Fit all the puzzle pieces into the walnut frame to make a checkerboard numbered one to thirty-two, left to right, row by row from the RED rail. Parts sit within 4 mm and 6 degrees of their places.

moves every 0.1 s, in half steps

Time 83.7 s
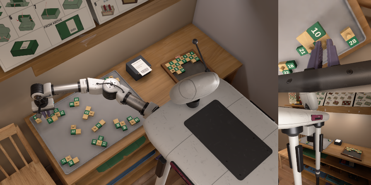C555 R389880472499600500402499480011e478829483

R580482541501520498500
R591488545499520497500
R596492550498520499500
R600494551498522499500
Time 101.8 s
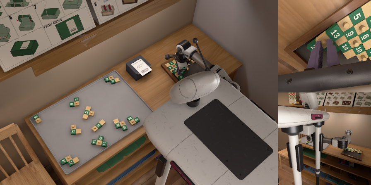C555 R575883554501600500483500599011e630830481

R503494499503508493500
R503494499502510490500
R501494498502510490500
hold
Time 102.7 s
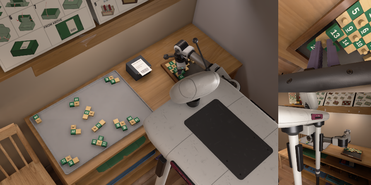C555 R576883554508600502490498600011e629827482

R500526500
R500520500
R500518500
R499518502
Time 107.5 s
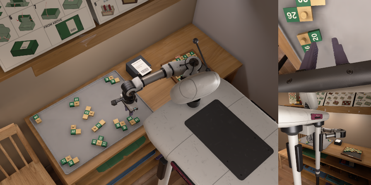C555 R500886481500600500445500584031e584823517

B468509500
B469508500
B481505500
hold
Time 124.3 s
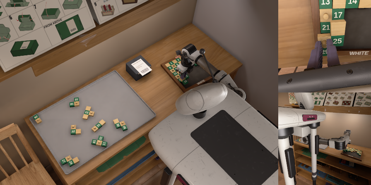C555 R581881543499600500572500569011e635829469

R507514499
hold
R500500500
hold
R500500500498500499500
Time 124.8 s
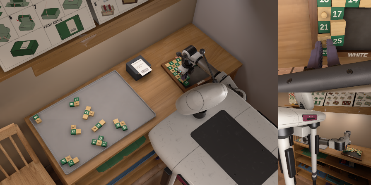C555 R582883543500600500571500571011e635829469

R503498499495504496500
R503496497491508491500
R503494497490510489500
R503494499490508489500
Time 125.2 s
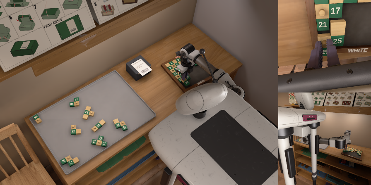C555 R583882543507600494574499567011e633827472

hold
hold
hold
R501512498e502514501
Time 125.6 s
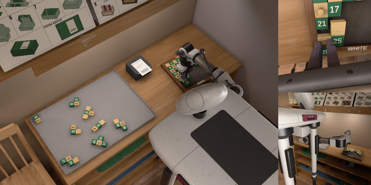C555 R583882543508599492575499566011e632826473

R501524498
R498526499
R498520499
R498518499
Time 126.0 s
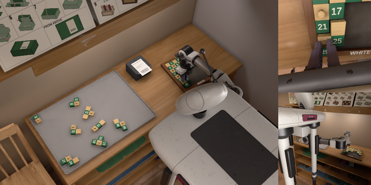C555 R583887543508599492575499566011e632829473

R498518499
R498516499
R498512499
R498508499
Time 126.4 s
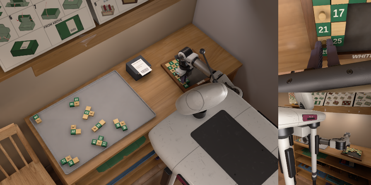C555 R583890542508599492575499566011e632831473

hold
hold
R500500500500502500520
hold
hold
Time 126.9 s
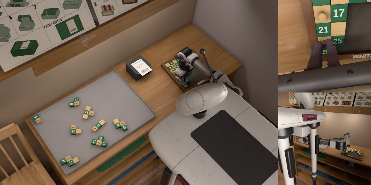C555 R583890542508599492576499565011e632831474

hold
hold
hold
hold
hold
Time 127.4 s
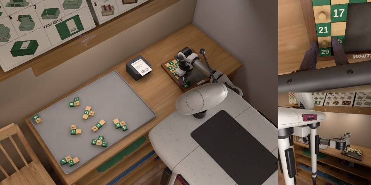C555 R583890542508599492576499565031e632831474

R500488500
R496476500500498500500
R480468495500494500500
R462468492500490500500
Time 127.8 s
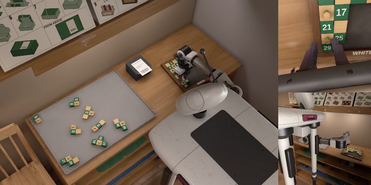C555 R580885542508599492574499568031e632829474

R439474486500486500500
R418484478499482502500
R403492476501480503500
R397496476501480503500
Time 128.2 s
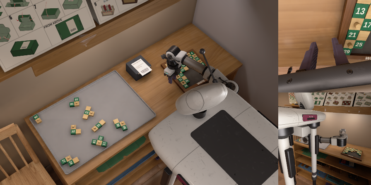C555 R561882537508599494564499577031e627826480

R393500474501480503500
R393500474501480503500
R394500472501480503500
R393500474501480503500
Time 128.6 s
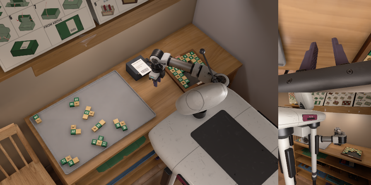C555 R538882531508600496551499586031e616825490

R393500474501480503500e436508550
R393500474501480503500
R393500474501480503500
R395500475501480503500
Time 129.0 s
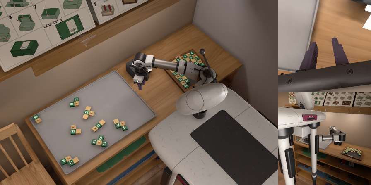C555 R515882525507600498538499593031e601826500

R395500475499480502500
R393500474499480502500
R393500474501480503500
R395500475503480503500
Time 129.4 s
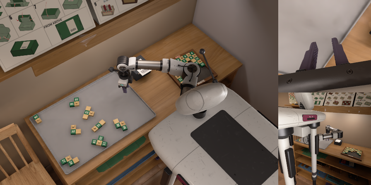C555 R492882519506600499523500597031e581826508

R395500475500480504500
R393500474500480504500
R393502474501480503500
R394500472501480503500
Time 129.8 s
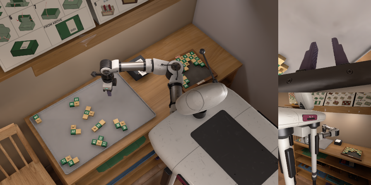C555 R468882513504600500508500600031e560826511

R394500472500480504500
R393500474500480504500
R393500474501480503500
R395500475501480503500
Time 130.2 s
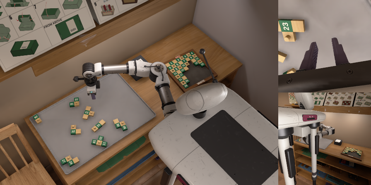C555 R445882507502600500493500600031e538827509

R401502477501480503500
R409504479498482504500
R425510482498484504500
R442514487501486503500
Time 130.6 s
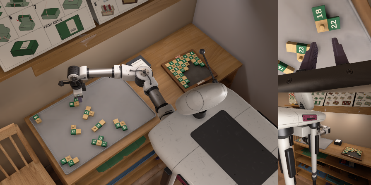C555 R427883502501600499480501598031e519828503

R464516493501490503500
R480514495
R491508500502498501500
hold
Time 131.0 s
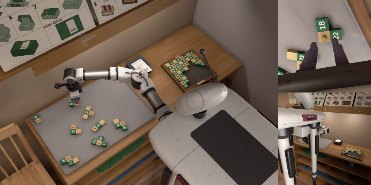C555 R423886501500600500476500597031e514830500

hold
hold
R498512499
R496526498
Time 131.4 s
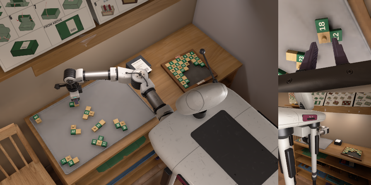C555 R423887501500600500476500597031e514830500

R497530497
R498526499
R500514500
hold
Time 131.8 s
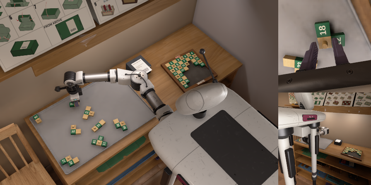C555 R423892501500600500476500597031e514833500

hold
R502500501500500500469
hold
hold
hold
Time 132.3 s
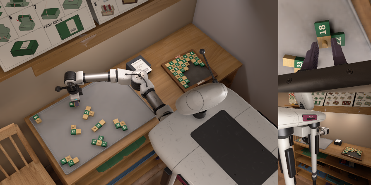C555 R423892501500600500476500597026e514833500

hold
hold
hold
hold
R498482499
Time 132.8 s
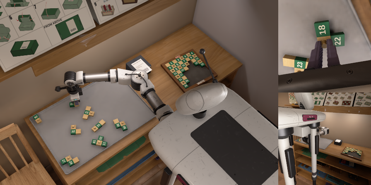C555 R423892501500600500476500597011e514833500

R500464500
R502458501500502500500
R507460503498506499500
R525466509498516499500
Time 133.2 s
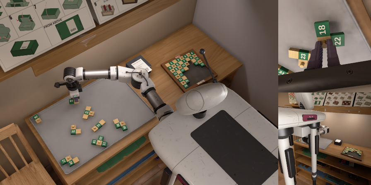C555 R424883501501600500479500598011e514829500

R545470516500526500500e549490522
R568474524500536500500
R584478529500544500500
R595482532500546500500
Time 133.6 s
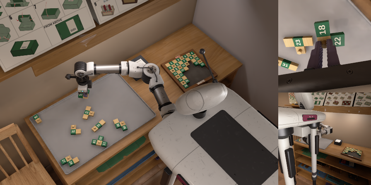C555 R439878507500600500508500600011e528826506

R601484534498546499500
R602484537498546499500
R603486535499546497500
R603488535499546497500
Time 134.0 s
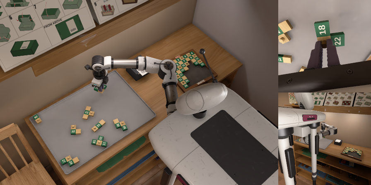C555 R459875514500600500538500593011e550823510

R602488537500546500500
R603486535500546500500
R603486535499546497500
R600488536499546497500e588496485
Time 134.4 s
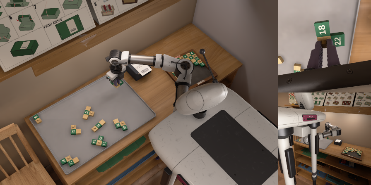C555 R484872523500600500570500571011e571820509

R600488536500546500500
R603488535500546500500
R603486535500546500500
R601490534499546497500
